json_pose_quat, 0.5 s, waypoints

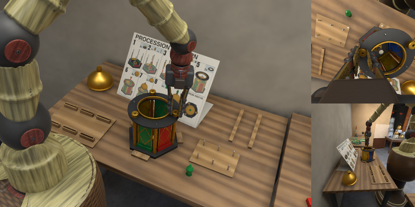R 506 -158 196, 0 0 -100, -55 83 0, 23. Base. Camera -234 -559 929, 64 42 -65, 58 -81 4
{"arm": {"position": [0.506, -0.158, 0.196], "rotation": [0.000, -0.288, 0.958, -0.001], "gripper": 0.023}, "base": [0.000, 0.000, 0.000]}

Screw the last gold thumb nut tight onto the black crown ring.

{"arm": {"position": [0.507, -0.158, 0.195], "rotation": [-0.001, 0.061, 0.998, -0.001], "gripper": 0.036}}
